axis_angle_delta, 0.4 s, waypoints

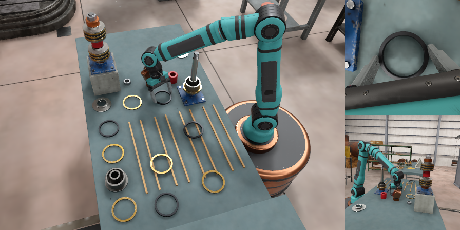R 602 -199 16, -15 36 -92, 92 39 0, 97. Camera 890 746 1111, -22 -58 -79, -95 30 4

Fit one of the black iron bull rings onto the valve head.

position: -0.1 0.0 2.7; rotation: 0.09 0.10 -0.99 0.9; gripper: 8.2
